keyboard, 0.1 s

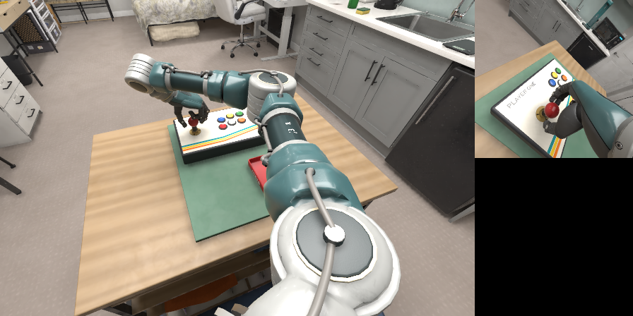R -150 444 575, 0 100 0, 86 0 50, 41, tips 15 19 124, 24 74 125, 6 74 125, -10 40 66, -22 39 60. Head -56 47. Camera 557, 0 74 68, 100 0 0

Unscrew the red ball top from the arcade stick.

> e9
